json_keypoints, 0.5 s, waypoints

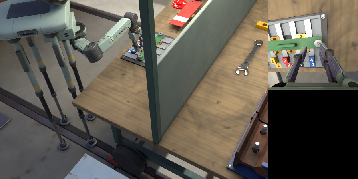R 635 -62 117, 14 0 -99, -72 -69 -10, 39. Base. Camera 547 -1777 1507, 0 69 -73, 99 -11 -10
{"arm": {"points": [618.2, -61.8, 236.3, 655.8, -42.0, 120.3, 613.9, -82.5, 114.6]}, "base": [0.0, 0.0, 0.000]}

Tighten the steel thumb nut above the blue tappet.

{"arm": {"points": [582.4, -17.1, 267.8, 652.9, 37.0, 169.4, 626.8, -71.9, 155.6]}, "base": [-0.4, -0.1, 0.000]}
